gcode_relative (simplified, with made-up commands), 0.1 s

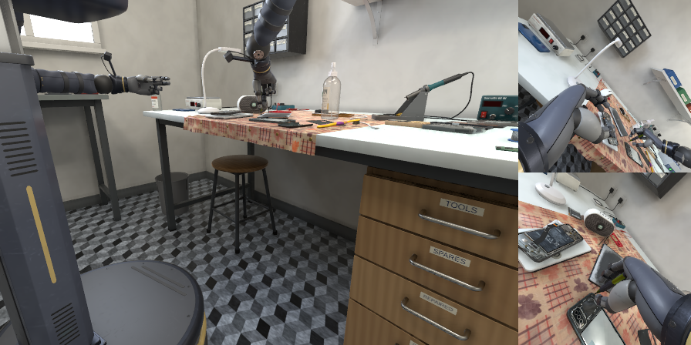R 582 -158 816, 16 6 -99, 92 35 17, 23, tips 15 28 124, 24 66 126, 7 66 125, -10 40 66, -21 39 59. L 470 230 905, 29 -96 0, -96 -29 0, 35, tips 15 -22 124, 24 -72 125, 6 -72 125, -10 -40 66, -22 -39 59. Base. Camera -283 -670 856, 82 49 -29, 52 -86 0

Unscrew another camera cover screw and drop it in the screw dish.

T1 G91 G1 X-0.3 Y-0.6 Z0.1 A-0.4 B0.0 C-8.6 S23.5
T2 G91 G1 X0.0 Y0.0 Z0.0 A0.0 B0.0 C0.0 S34.6
